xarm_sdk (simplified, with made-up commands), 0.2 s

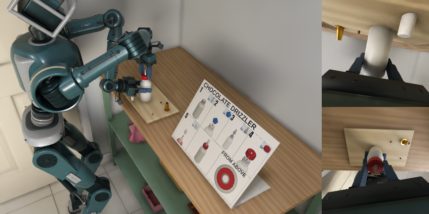R 449 37 161, 0 -1 -100, 42 -91 1, 42. L 454 36 85, 95 6 -30, -6 100 1, 55. Base. Camera 103 -1169 965, 26 73 -63, 94 -33 0
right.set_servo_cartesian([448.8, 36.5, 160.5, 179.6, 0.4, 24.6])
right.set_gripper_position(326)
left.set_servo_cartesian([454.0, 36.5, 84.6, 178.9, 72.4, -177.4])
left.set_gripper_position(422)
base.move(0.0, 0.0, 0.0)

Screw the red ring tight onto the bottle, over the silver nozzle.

right.set_servo_cartesian([451.6, 35.6, 157.5, 179.4, -0.1, -5.4])
right.set_gripper_position(280)
left.set_servo_cartesian([452.6, 36.0, 84.2, 178.1, 72.5, -178.1])
left.set_gripper_position(384)
